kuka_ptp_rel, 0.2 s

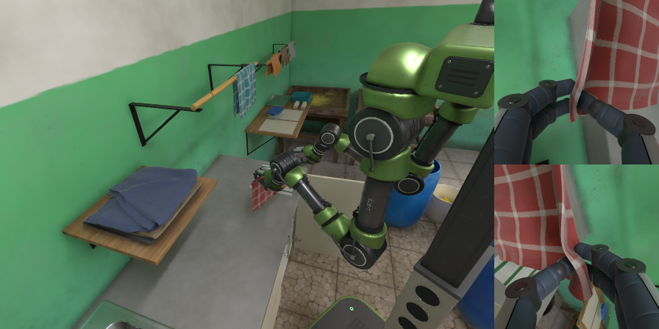R joints -29 3 117 0 -98 13, 563 24 1187, 84 29 -47, 47 6 88, 0, tips 0 -6 146, 12 6 148, -12 6 147. L joints 6 -10 131 7 -99 -3, 532 235 1188, 89 -5 -46, -46 -7 -88, 0, tips 0 6 142, 12 -9 145, -12 -9 145. Torso joints 843. Base. Camera -158 747 1838, 69 -46 -56, -58 -81 -5

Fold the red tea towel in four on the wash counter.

R: PTP_REL {A1 1.64, A2 0.23, A3 -0.28, A4 0.64, A5 0.04, A6 -1.43}
R: GRIP(0.2)
L: PTP_REL {A1 -1.81, A2 0.86, A3 -0.78, A4 -0.69, A5 0.08, A6 1.57}
SET_base({forward -6.5, left 8.9, turn_left 0.00})
